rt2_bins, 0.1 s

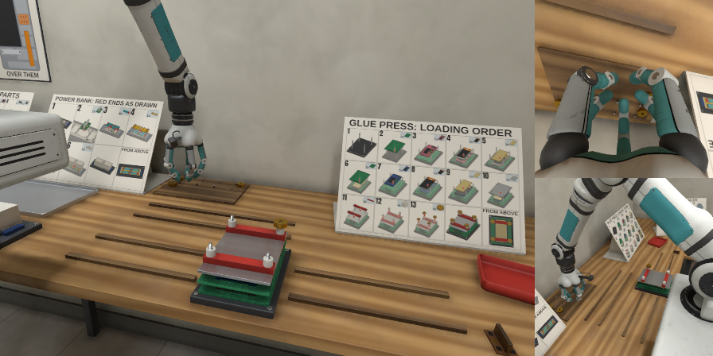R 597 -65 70, 0 0 -100, 67 74 0, 37, tips 0 -27 147, 25 -8 147, 15 21 147, -16 21 147, -26 -8 146. Base. Camera -199 -474 361, 93 19 -32, 21 -98 4

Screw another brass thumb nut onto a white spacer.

0 135 136 124 128 128 128 196 128 128 128 128 128 128 128 128 128 128 128 128 128 128 128 128 128 128
